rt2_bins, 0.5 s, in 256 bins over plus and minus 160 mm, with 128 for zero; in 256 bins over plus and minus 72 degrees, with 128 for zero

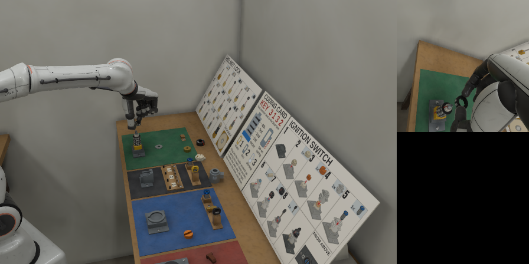R 617 4 121, 3 0 -100, 91 41 3, 11, tips 24 42 154, 25 87 157, 9 62 97, -14 58 86, -30 57 78. Base. Camera -207 -997 800, 66 57 -49, 64 -76 -1

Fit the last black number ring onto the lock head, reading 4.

0 129 129 117 128 128 156 240 128 128 128 128 128 128 128 128 128 128 128 128 128 128 128 128 128 128
